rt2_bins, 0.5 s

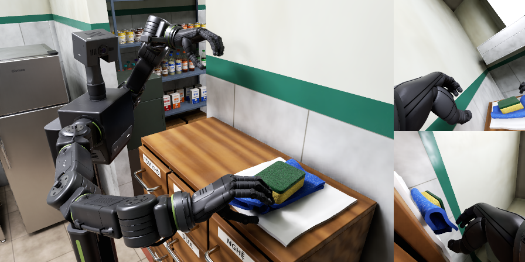R 656 -565 42, 89 10 -44, 39 33 86, 34, tips 13 16 105, 18 63 106, 4 63 105, -11 63 102, -23 64 92. L 518 -249 224, 57 -46 -69, -72 13 -68, 40, tips 13 -13 104, 18 -65 105, 3 -66 106, -11 -66 102, -24 -67 92. Camera 636 -974 382, -18 88 -44, 98 19 -2

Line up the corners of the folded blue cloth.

0 119 123 133 128 128 128 147 128 128 128 128 128 128 128 128 128 128 128 128 128 128 128 128 128 128 128 128 128 128 128 128 128 128 128 128 128 128 128 128 128 128 128 128 128
